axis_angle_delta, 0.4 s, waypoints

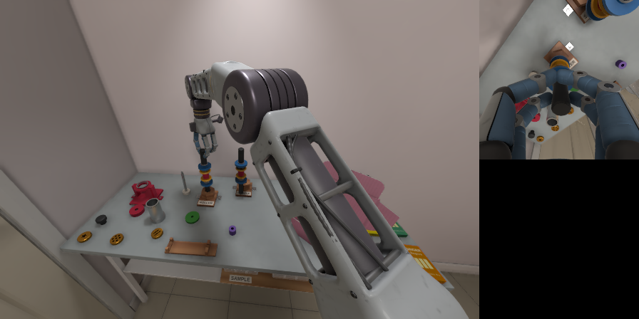R 902 391 1029, -1 0 -100, -70 -72 1, 0, tips 18 -8 141, 18 4 140, -18 19 146, -18 -16 146. Base. Camera 317 198 1360, 85 8 -52, 9 -100 0

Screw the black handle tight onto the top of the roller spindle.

position: 0.0 0.0 0.0; rotation: 0.08 -0.13 0.99 0.4; gripper: 0.6; thumb: 0.0 -0.4 0.2; index: 0.0 0.6 0.3; middle: 0.0 -1.3 -0.4; ring: 0.0 1.0 -0.4
base: 0.0 0.0 0.0
